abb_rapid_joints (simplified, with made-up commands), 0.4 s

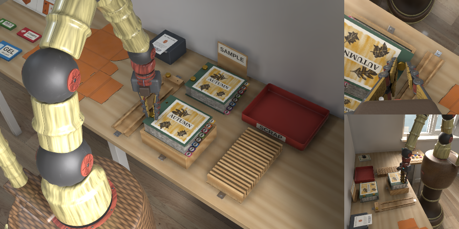R joints -18 15 38 105 0 22 167, 470 143 923, 0 0 -100, -52 86 0, 20. Torso joints 319. Base. Camera -253 -620 2075, 49 45 -75, 61 -79 -8
MoveAbsJ [-18.0,14.9,37.9,104.8,-0.3,22.1,167.2], v10, fine, tool0;
g_MoveTo 20.2;
Set_torso [319.3];
Set_base [0.0,0.0,0.0];

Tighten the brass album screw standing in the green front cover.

MoveAbsJ [-18.0,14.9,37.8,104.8,-0.3,22.2,167.2], v10, fine, tool0;
g_MoveTo 30.5;
